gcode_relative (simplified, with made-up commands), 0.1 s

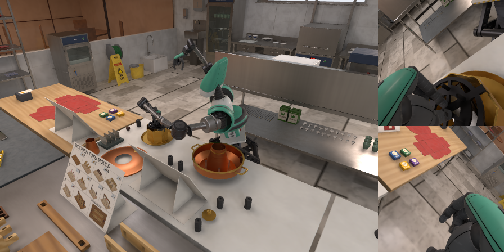R 450 -260 417, 1 0 -100, 97 -25 1, 28, tips 15 17 124, 15 77 125, 7 43 74, -10 40 66, -21 39 60. L 541 146 127, 1 -2 -100, 48 88 -1, 0, tips 15 -35 126, 16 -55 126, 7 -45 62, -10 -43 56, -22 -42 51. Base. Camera 72 1695 981, 13 -87 -48, -99 -15 0

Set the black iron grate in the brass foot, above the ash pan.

T1 G91 G1 X0.0 Y0.0 Z0.0 A0.0 B0.0 C0.0 S28.8
T2 G91 G1 X0.0 Y0.6 Z-3.0
